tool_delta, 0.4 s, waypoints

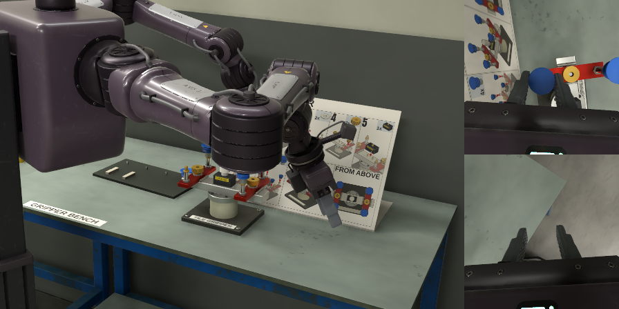R 202 531 1132, 42 91 8, 19 0 -98, 43. L 92 559 1498, 32 92 -25, -63 1 -78, 35. Base. Camera 714, 1 35 94, 100 -3 0

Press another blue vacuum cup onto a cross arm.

R500500500500500500500 L502499496500501500517 B500500500
